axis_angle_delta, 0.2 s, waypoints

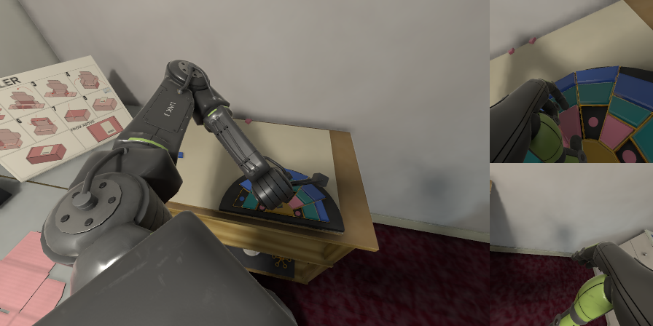R 520 -206 257, 0 0 -100, 100 0 0, 96, tips 15 -12 123, 21 106 124, 4 106 125, -13 107 122, -28 104 102. L 370 202 38, 15 -13 -98, -67 -74 0, 27, tips 16 -18 107, 16 -75 108, 6 -45 63, -10 -42 56, -22 -42 51. Base. Head 44 49. Camera 78 55 537, 47 46 -75, 70 -72 0

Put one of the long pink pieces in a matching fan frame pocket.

right position: 0.0 0.0 0.0
left position: 0.0 -0.1 -0.1; gripper: 1.2; thumb: 0.0 -0.4 -0.2; index: 0.1 0.4 -0.1; middle: 0.0 0.0 0.0; ring: 0.0 0.0 0.0; little: 0.0 0.0 0.0
base: 0.0 0.0 0.0
